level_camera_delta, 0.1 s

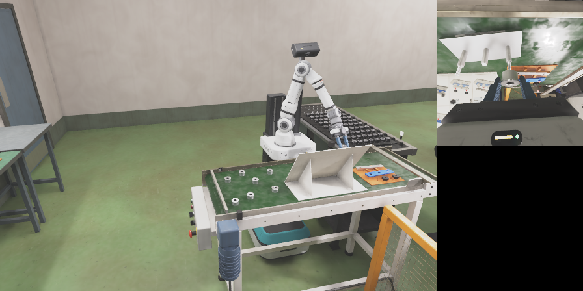R 797 810 1746, 19 79 -58, 96 -1 30, 40. Base. Camera 932, -1 41 91, 100 3 0

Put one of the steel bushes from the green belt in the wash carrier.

R499510503500500500486 B500500500
